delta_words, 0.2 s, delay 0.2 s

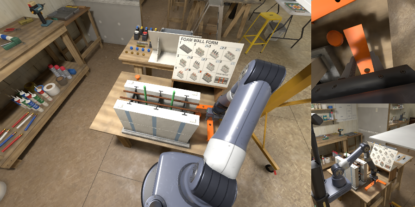R 398 811 407, 1 100 0, 98 -1 -20, 39. Base. Head 13 56. Camera 908, 0 83 56, 100 0 0

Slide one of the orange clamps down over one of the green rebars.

R left 13 up 100 away 1 tipaway 0 close 10 B500500500
